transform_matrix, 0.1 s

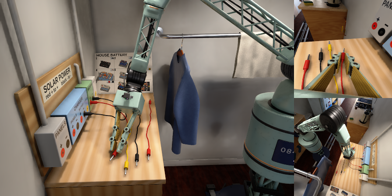R 361 -710 35, 76 -1 -65, -1 -100 0, 14. Base. Camera 935 -405 541, -87 -26 -41, -28 96 -2
matrix: 0.646 -0.012 0.763 0.361 -0.004 -1.000 -0.012 -0.710 0.763 0.005 -0.646 0.035; gripper: 0.014
base: 0.000 0.000 0.000

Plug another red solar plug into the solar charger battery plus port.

matrix: 0.645 -0.055 0.762 0.357 -0.032 -0.998 -0.046 -0.714 0.763 0.005 -0.646 0.074; gripper: 0.000
